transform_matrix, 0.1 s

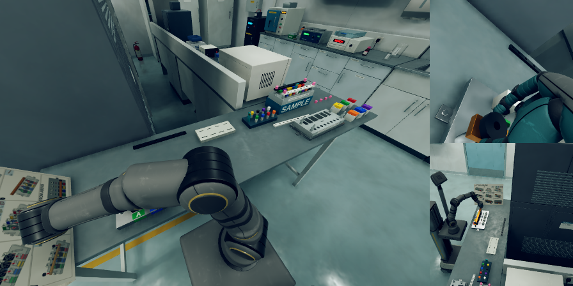R 333 348 105, 0 1 -100, 96 -28 0, 18, tips 11 18 104, 15 61 106, 6 37 53. Base. Camera 11 123 585, 62 -32 -72, -45 -89 0
matrix: 0.280 0.960 0.005 0.333 0.960 -0.280 0.013 0.348 0.014 0.001 -1.000 0.105; gripper: 0.018; thumb: 0.011 0.018 0.104; index: 0.015 0.061 0.106; middle: 0.006 0.037 0.053
base: 0.000 0.000 0.000

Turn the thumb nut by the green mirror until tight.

matrix: -0.321 0.947 0.006 0.332 0.947 0.321 0.011 0.348 0.008 0.009 -1.000 0.105; gripper: 0.026; thumb: 0.012 0.014 0.104; index: 0.013 0.065 0.105; middle: 0.006 0.037 0.059
